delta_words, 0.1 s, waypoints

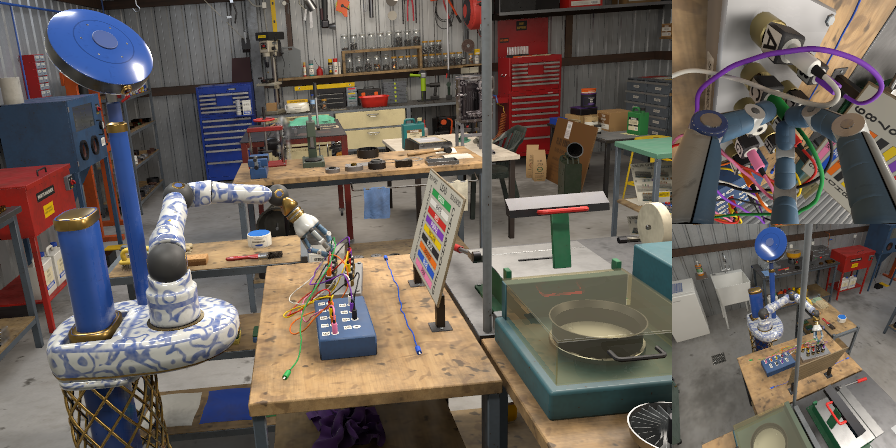R -72 664 2014, 62 77 -14, 74 -64 -20, 7, tips 0 -17 146, 8 5 144, -7 5 143. Base. Camera 1685, -2 27 96, 100 7 0

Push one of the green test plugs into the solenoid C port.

R right 6 up 5 near 1 tipleft 1 open 16t500500500i511505504m487505504 B500500500
